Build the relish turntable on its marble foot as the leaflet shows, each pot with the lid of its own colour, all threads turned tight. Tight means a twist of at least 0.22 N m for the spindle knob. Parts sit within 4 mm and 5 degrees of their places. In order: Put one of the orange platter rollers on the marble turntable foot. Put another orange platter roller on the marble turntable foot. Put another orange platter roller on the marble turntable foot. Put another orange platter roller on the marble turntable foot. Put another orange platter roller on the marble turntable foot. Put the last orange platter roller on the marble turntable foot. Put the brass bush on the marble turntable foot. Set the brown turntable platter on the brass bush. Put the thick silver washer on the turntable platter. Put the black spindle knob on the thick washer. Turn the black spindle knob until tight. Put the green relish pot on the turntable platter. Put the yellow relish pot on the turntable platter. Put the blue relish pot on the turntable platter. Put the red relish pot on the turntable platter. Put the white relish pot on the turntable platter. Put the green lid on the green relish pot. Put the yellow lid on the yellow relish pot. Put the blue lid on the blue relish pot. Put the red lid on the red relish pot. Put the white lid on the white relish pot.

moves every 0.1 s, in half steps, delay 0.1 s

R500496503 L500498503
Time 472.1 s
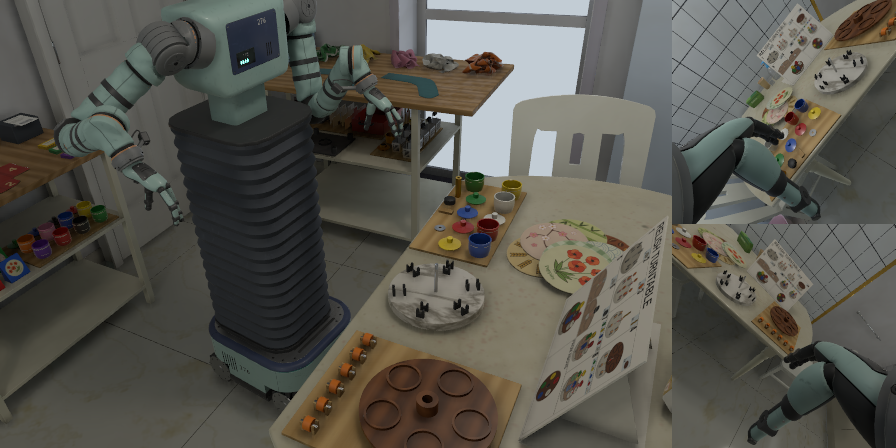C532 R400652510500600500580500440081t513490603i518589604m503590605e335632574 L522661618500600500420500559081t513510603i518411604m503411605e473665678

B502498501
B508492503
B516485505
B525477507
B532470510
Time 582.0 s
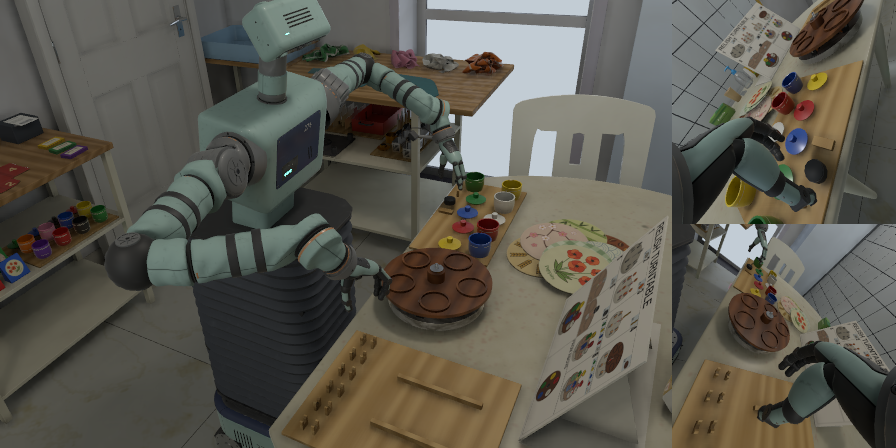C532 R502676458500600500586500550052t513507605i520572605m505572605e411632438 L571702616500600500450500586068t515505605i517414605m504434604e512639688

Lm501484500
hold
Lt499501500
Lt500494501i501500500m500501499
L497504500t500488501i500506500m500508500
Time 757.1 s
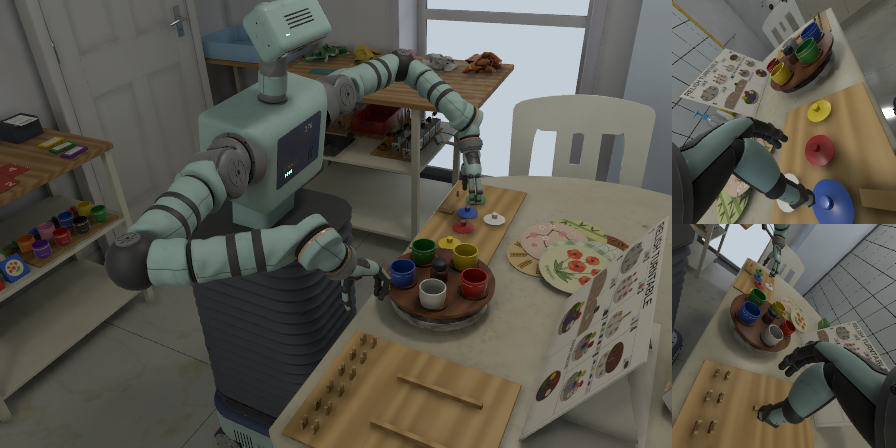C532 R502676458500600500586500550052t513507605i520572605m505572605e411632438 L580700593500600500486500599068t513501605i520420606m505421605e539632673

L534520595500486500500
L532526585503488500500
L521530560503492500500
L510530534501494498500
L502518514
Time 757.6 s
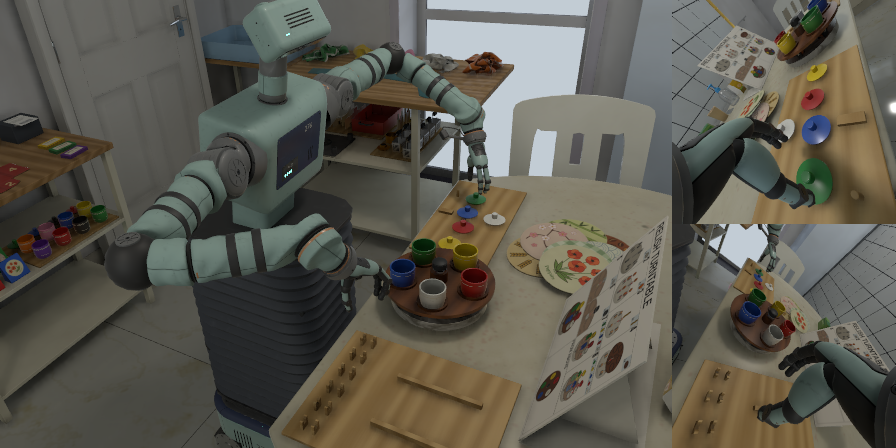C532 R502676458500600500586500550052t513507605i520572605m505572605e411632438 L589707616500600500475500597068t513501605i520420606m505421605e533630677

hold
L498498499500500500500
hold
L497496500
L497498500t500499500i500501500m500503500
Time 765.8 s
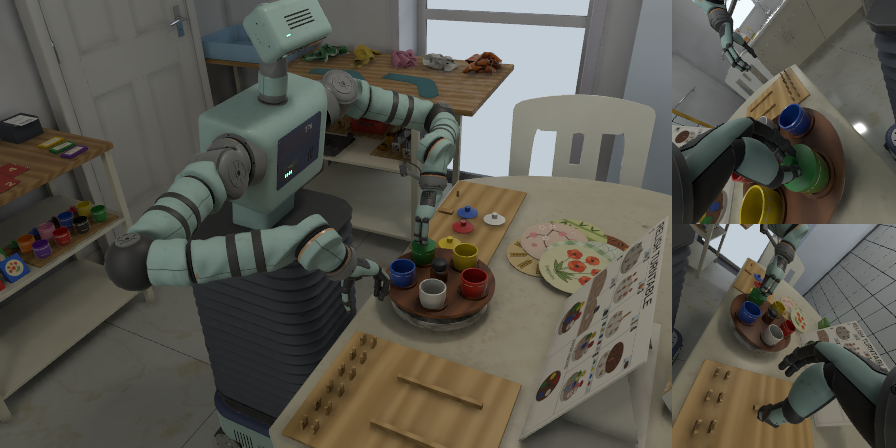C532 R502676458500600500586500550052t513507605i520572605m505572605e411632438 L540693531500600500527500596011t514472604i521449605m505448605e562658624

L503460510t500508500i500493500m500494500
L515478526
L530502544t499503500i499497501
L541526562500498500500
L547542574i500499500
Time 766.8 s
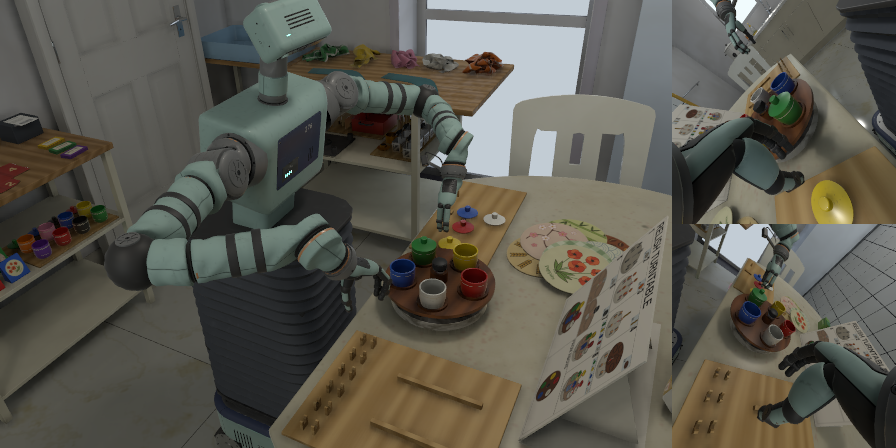C532 R502676458500600500586500550052t513507605i520572605m505572605e411632438 L557701557500600499526501597028t513481605i520441605m505441605e554654651

L513538522501498498500
L503522510
hold
hold
hold
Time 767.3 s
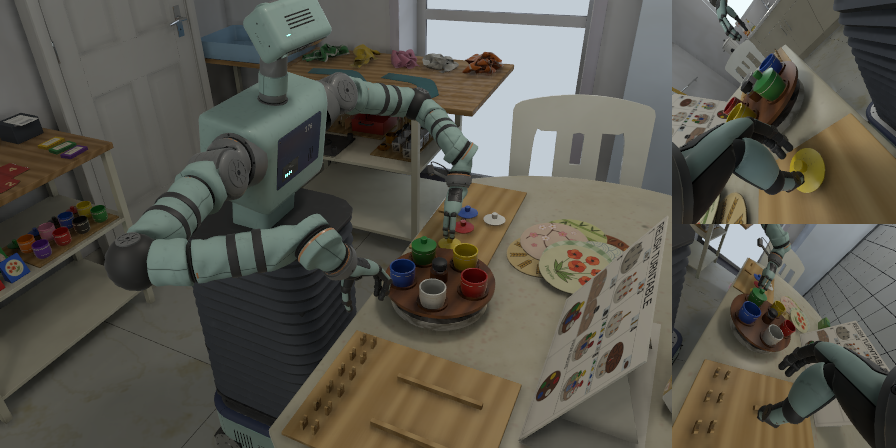C532 R502676458500600500586500550052t513507605i520572605m505572605e411632438 L561710563500600500525500597028t513481605i520441605m505441605e550657654

hold
hold
L500506500
L500518500
L499522502
L499520502
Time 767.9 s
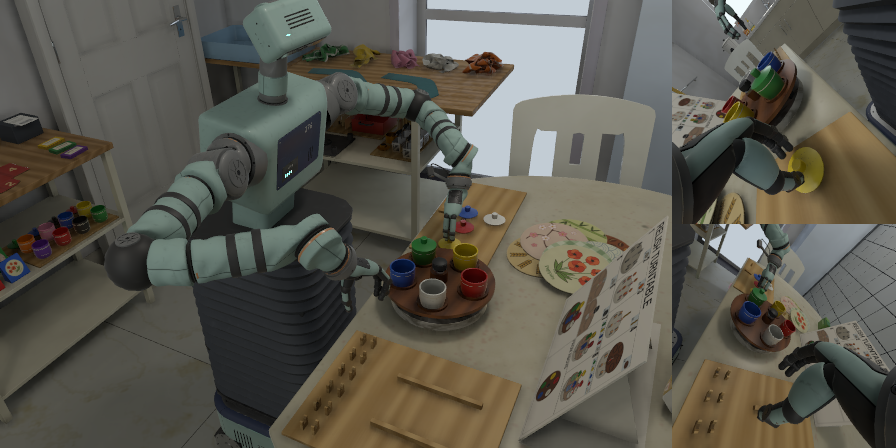C532 R502676458500600500586500550052t513507605i520572605m505572605e411632438 L561712563500600500525500597028t513481605i520441605m505441605e550659654

L497510500
hold
hold
hold
Lt500495500i500504500m500505500
hold
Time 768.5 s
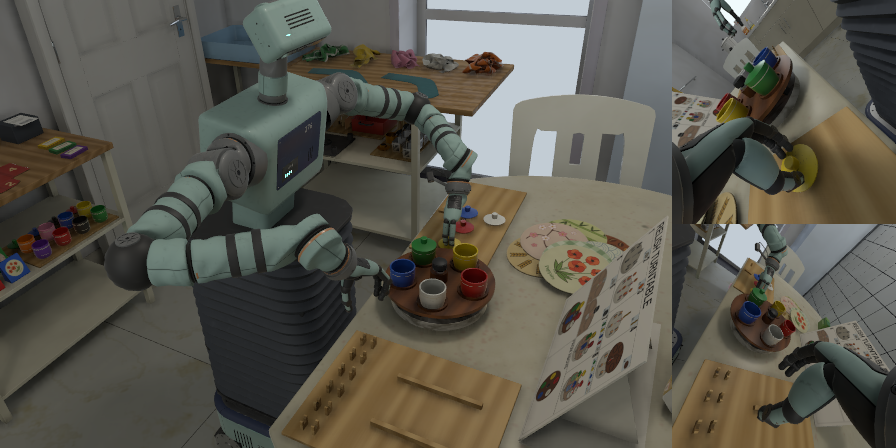C532 R502676458500600500586500550052t513507605i520572605m505572605e411632438 L561715562500600500525500597027t513480605i520441605m505441605e549660654

Lt500495500i500504500m500505500
Lt500496500i500504500m500505500
Lt500496500i500504500m500505500
Lt500496500i500504500m500505500
Lt500495500i500504500m500505500
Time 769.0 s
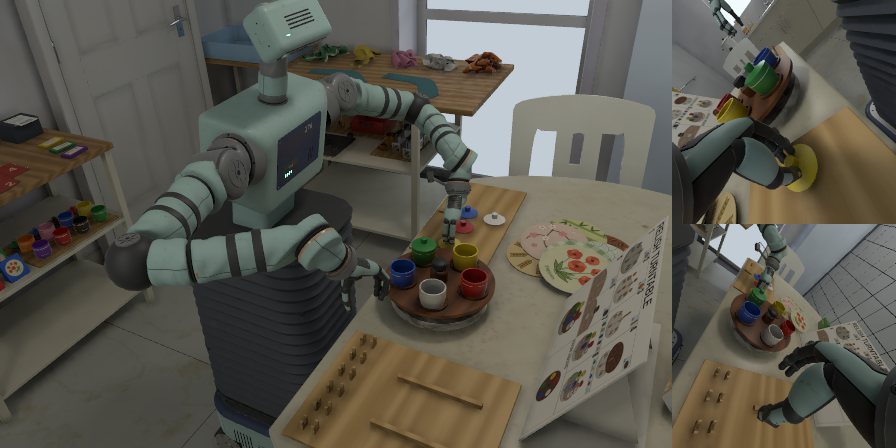C532 R502676458500600500586500550052t513507605i520572605m505572605e411632438 L561715563500600500525500597013t513474605i520447605m505449605e549660654

Lt500500499i500504500m501500500
Lt500501499i500505500
Lt500495499i499501500m500503499
Lt501490498i499501499m499505498
Lt501488497i499501499
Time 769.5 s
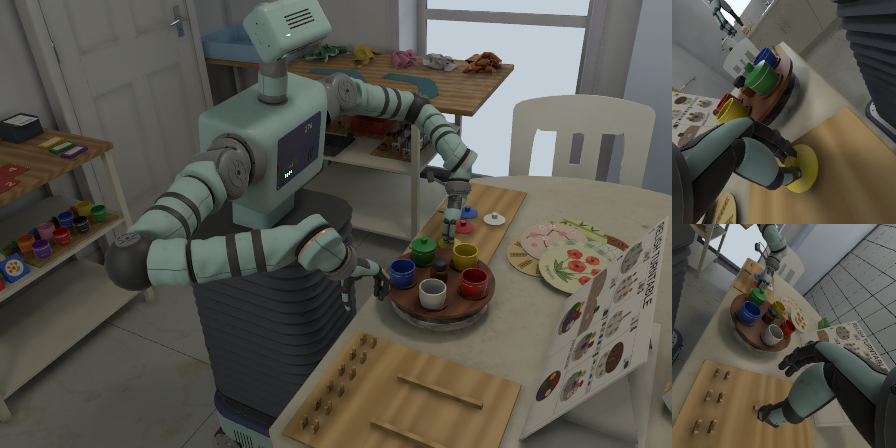C532 R502676458500600500586500550052t513507605i520572605m505572605e411632438 L561715563500600500525500597011t513474604i521451606m506450605e549660654

L500486500t501490497
L500466500i499504499m500505498
L499440492t500492498
L499416477
L502410454
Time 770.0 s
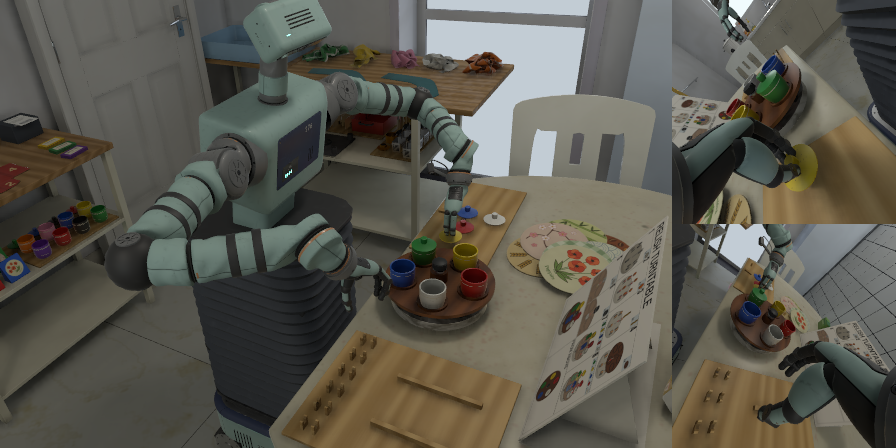C532 R502676458500600500586500550052t513507605i520572605m505572605e411632438 L561706561500600500525500597009t513471604i520450605m505450606e551656654

L502420430t500490497m500506498
L502436412t500489496i499505498
L504452404m500506497
L504464401
L501474404500500500500
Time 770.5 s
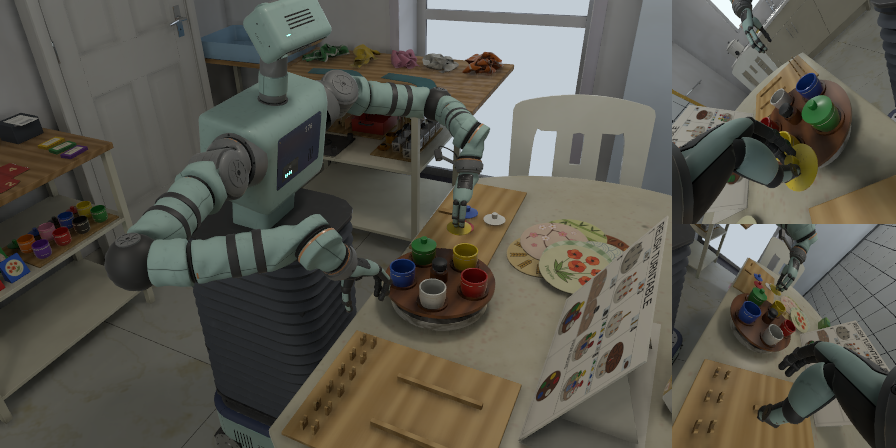C532 R502676458500600500586500550052t513507605i520572605m505572605e411632438 L562688539500600500525500597008t513471604i520450605m506451606e561651635

L500490423
L501510451
L501516478
L499508494
L499500502t499491498i499504499
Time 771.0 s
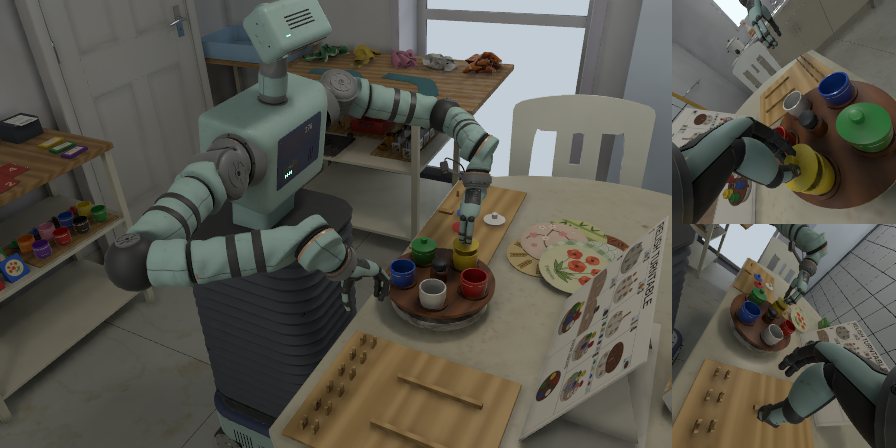C532 R502676457500600500586500550052t513507605i520572605m505572605e411632438 L563689523500600501525499597008t513471604i520450605m506451605e564652617

Lt499492498i499503499m500505498
hold
Li500503499
L499498502
L500504503
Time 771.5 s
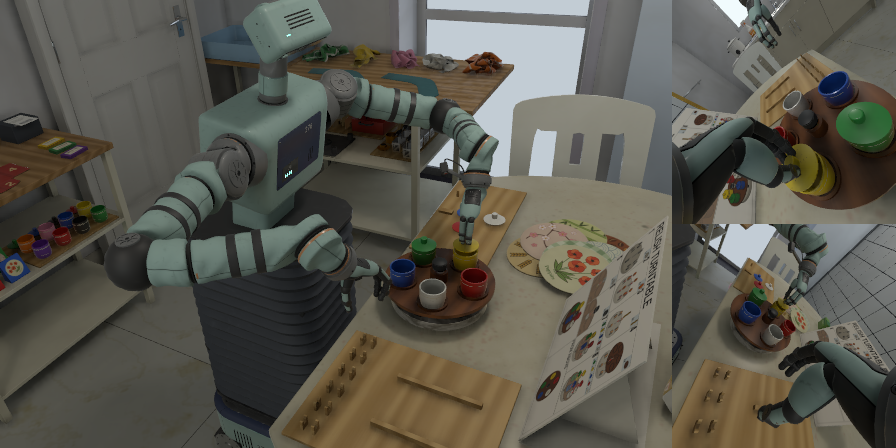C532 R502676458500600500586500550052t513507605i520572605m505572605e410632438 L563689523500600500525500597009t513472605i520450605m506450605e564653617

L499512504
L499514504
L500514503
hold
L499500502t500491497m499505498
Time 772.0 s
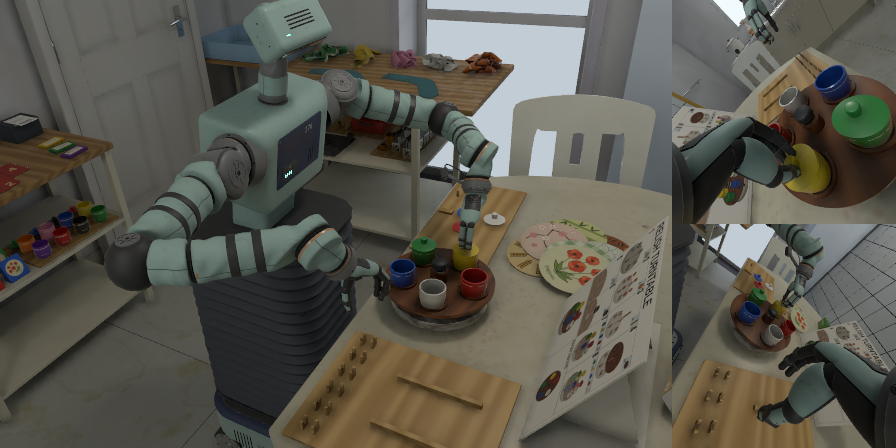C532 R502676458500600500586500550052t513507605i520572605m505572605e411632438 L563693523500600500525500597009t513472605i520450605m506450605e564655617

hold
hold
Lt500493498m500504498
L499498502500498500500t500498500i500501500m500501500
L499498502500496500500t500501500i500499500m500499500
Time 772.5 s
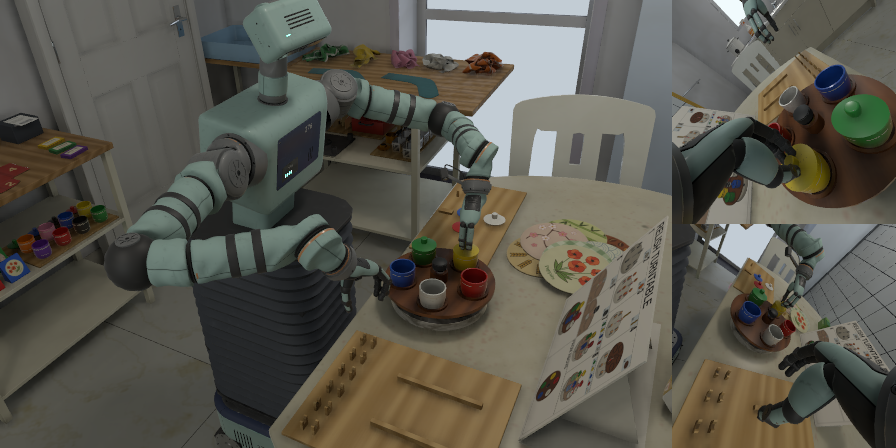C532 R502676458500600500586500550052t513507605i520572605m505572605e411632438 L563693523500600500525500597009t513472605i520450605m505450605e564655617

L499496502t500501500i500498500m500498500
L498486503498498499500t500502500i500497500m500498500
L499474504t500502500i500497500m500497500
L501462506t500506500i500494500m500493500
L501456513t500507500i500493500m500492500
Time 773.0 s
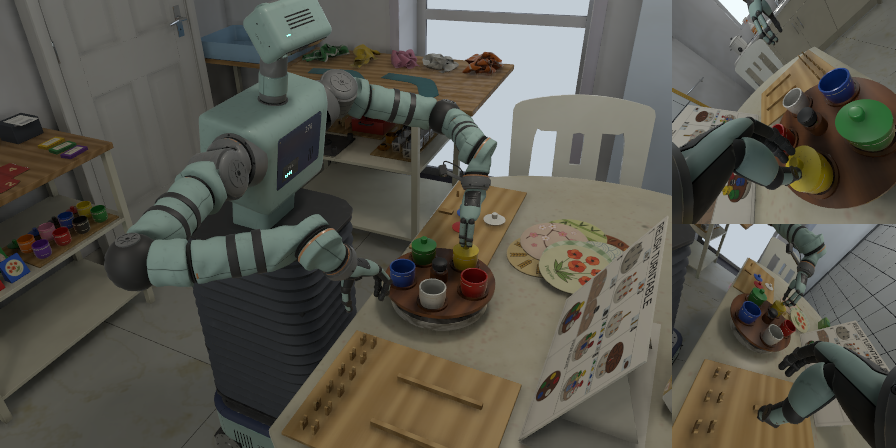C532 R502676458500600500586500550052t513507605i520572605m505572605e411632438 L563690523500600500523500597015t513475605i520447605m505448606e564654618

L506470539499498502500
L513490567499494502500
L518508587502492501500t500501500
L520520597502492501500
L521526600500492500500
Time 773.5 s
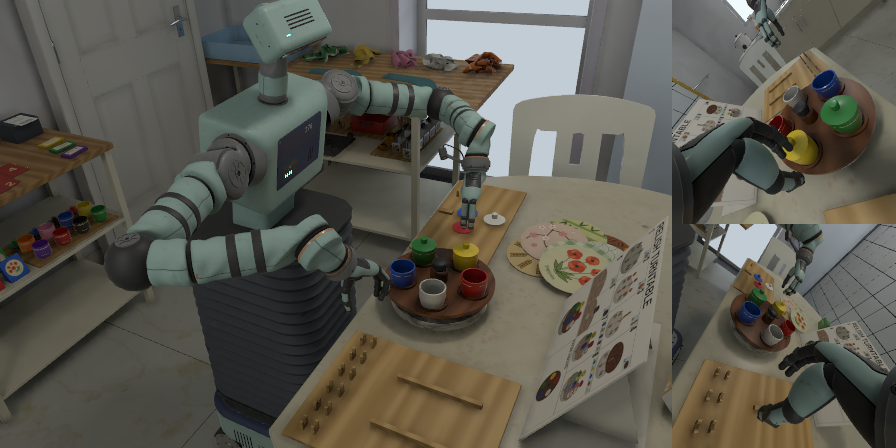C532 R502676458500600500586500550052t513507605i520572605m505572605e411632438 L566686539500600500518500598029t512481605i521440605m505440606e563649631

L521526600500492500500e463500587
L521526600502492501500
L520526601502492501500
L520526601500492500500
L521526600500492500500
